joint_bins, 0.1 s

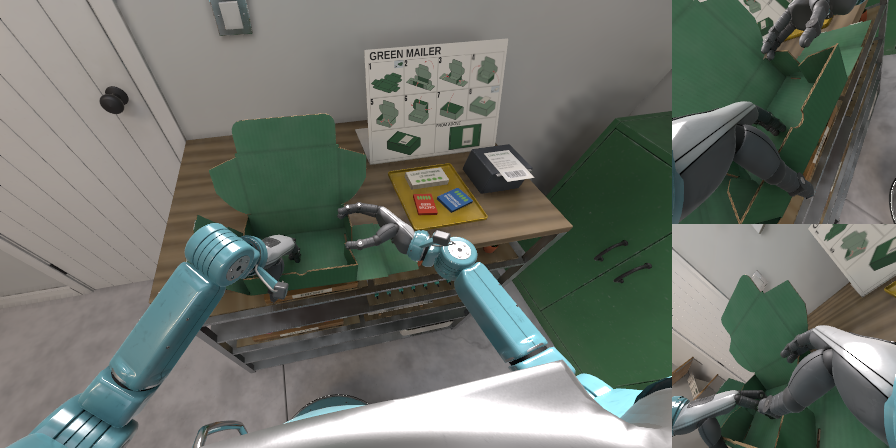R joints 3 19 -9 95 106 -41 3, 453 -106 90, 3 100 -2, 100 -3 -3, 72, tips 15 3 124, 22 90 125, 6 91 125. L joints 24 14 -41 113 18 -86 19, 405 41 22, -11 1 -99, -86 50 10, 88, tips 16 5 125, 21 -97 126, 5 -98 124. Torso joints 358. Base. Camera 122 -15 546, 60 -12 -79, -20 -98 0

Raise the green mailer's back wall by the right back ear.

132 131 125 127 124 130 138 224 128 128 128 128 128 128 128 129 128 128 128 128 128 128 128 128 225 128 128 128 128 128 128 128 128 128 128 128 128 128
